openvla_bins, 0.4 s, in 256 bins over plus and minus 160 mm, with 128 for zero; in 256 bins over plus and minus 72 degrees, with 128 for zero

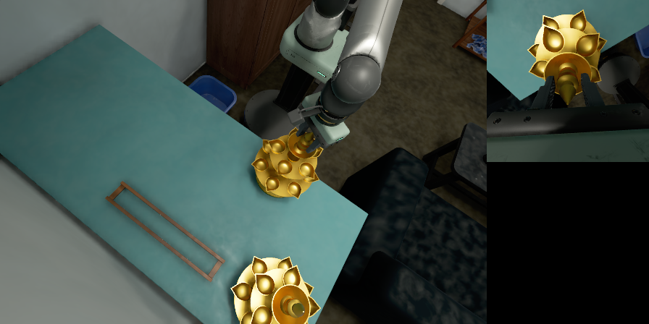R 157 -54 634, -15 38 91, -44 -85 28, 39. Camera 808, 15 -38 -91

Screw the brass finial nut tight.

128 128 128 124 139 155 1
